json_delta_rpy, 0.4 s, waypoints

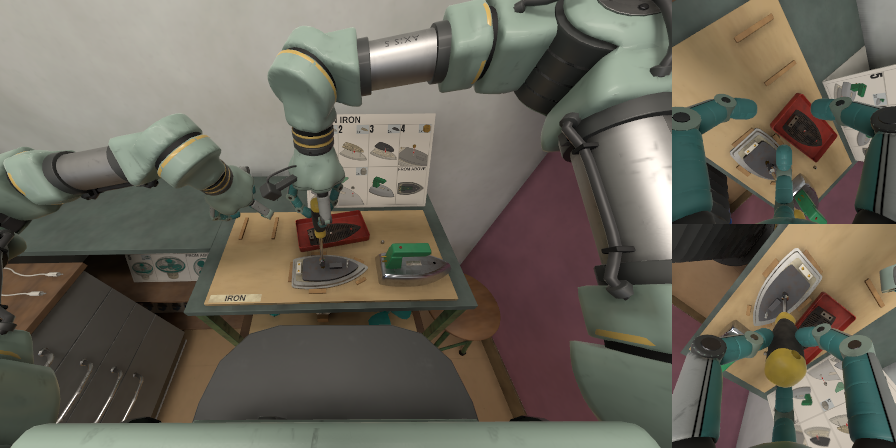R 418 33 240, 1 0 -100, 96 29 1, 25, tips 0 -20 144, 18 10 144, -17 10 144. L 487 199 196, 48 -3 -88, 88 3 48, 57, tips 0 37 139, 32 -18 138, -32 -18 138. Base. Camera 105 2 560, 67 0 -75, 0 -100 0

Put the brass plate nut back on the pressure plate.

{"right": {"position": {"x": -1.8, "y": 0.2, "z": -5.1}, "rotation": {"roll": -0.1, "pitch": 0.1, "yaw": -13.5}, "grip": 0.07, "thumb": {"thumb_x": -2.0, "thumb_y": 18.0, "thumb_z": -9.0}, "index": {"index_x": -36.1, "index_y": -14.0, "index_z": -27.0}, "middle": {"middle_x": 37.8, "middle_y": -15.0, "middle_z": -29.5}}, "left": {"position": {"x": 0.0, "y": -0.1, "z": 0.0}, "index": {"index_x": 0.0, "index_y": 0.4, "index_z": 0.6}, "middle": {"middle_x": -0.2, "middle_y": 0.0, "middle_z": -0.1}}, "base": {"forward": 0.1, "left": -0.2, "turn_left": 0.0}}
